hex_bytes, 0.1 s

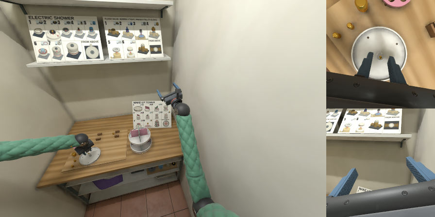R 23 320 667, -41 -24 88, 90 -26 34, 110. L -618 817 510, -26 95 16, 54 0 84, 34. Base. Camera 1715, 0 59 81, 100 0 0

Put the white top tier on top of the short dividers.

7FA8028048008008000007D980487F800800800B8E800800800
